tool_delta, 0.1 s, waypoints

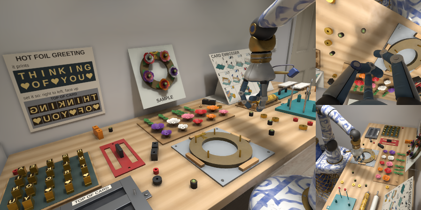R 326 233 587, 0 100 0, -93 0 -38, 32, tips 0 25 110, 20 12 147, -20 12 147. Base. Camera 344, -3 32 95, 100 9 0

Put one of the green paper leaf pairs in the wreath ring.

R438571513500500536501t500502494i500500500m500500500 B500501500
